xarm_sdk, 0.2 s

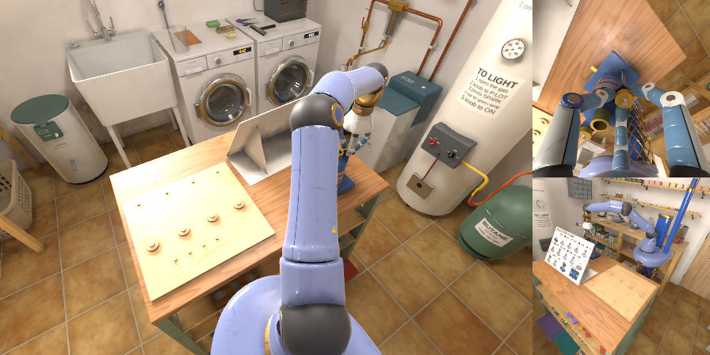R 445 -442 163, 1 0 -100, -97 -26 -1, 26, tips 0 -19 145, 23 12 147, -16 10 145. Base. Head -29 49. Camera 9 113 753, 58 -32 -75, -48 -88 0
arm.set_servo_cartesian([445.2, -442.3, 163.3, -179.7, 0.1, -75.0])
arm.set_gripper_position(157)
arm.move_thumb(0.0, -18.6, 145.3)
arm.move_index(23.1, 11.6, 146.6)
arm.move_middle(-16.5, 9.6, 145.5)
base.move(0.0, 0.0, 0.0)
head.move(-28.6, 48.7)

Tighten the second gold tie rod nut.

arm.set_servo_cartesian([445.3, -442.2, 163.3, -179.6, 0.1, -75.0])
arm.set_gripper_position(188)
arm.move_thumb(0.0, -22.1, 145.8)
arm.move_index(23.5, 12.4, 146.7)
arm.move_middle(-19.8, 11.7, 146.0)
